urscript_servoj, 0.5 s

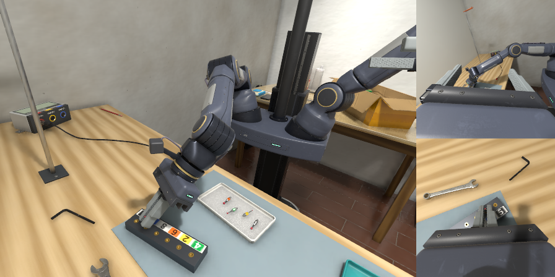R joints -20 83 1 29 121 -57 70, 777 -39 46, 57 -30 -76, -47 -88 0, 6. L joints 68 20 49 84 52 89 58, 457 280 388, 27 -96 -7, -92 -23 -32, 110. Torso joints 463. Camera 994 225 405, -77 -46 -45, -54 84 7
servoj([-0.3492, 1.4495, 0.0169, 0.4986, 2.1078, -0.9928, 1.2297]) # right
rq_move(241) # right
servoj([1.1949, 0.3413, 0.8562, 1.4689, 0.9053, 1.5583, 1.0141]) # left
rq_move(0) # left
set_torso([0.463])

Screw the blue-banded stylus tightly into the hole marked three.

servoj([-0.3616, 1.5200, 0.0197, 0.3595, 2.1209, -1.0881, 1.2440]) # right
servoj([1.1963, 0.3411, 0.8562, 1.4694, 0.9058, 1.5594, 1.0130]) # left
